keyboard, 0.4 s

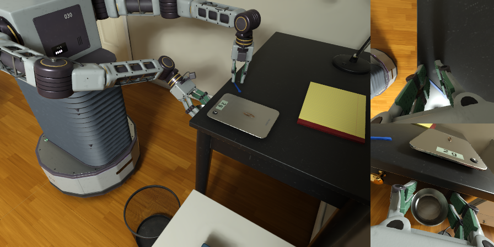R 76 631 779, 70 56 -45, -54 1 -84, 77. L 231 560 918, 1 100 -1, 97 -1 -22, 23. Camera 1335, 0 67 74, 100 -1 0

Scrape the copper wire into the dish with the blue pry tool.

R> x9 L> a13 f1 q15
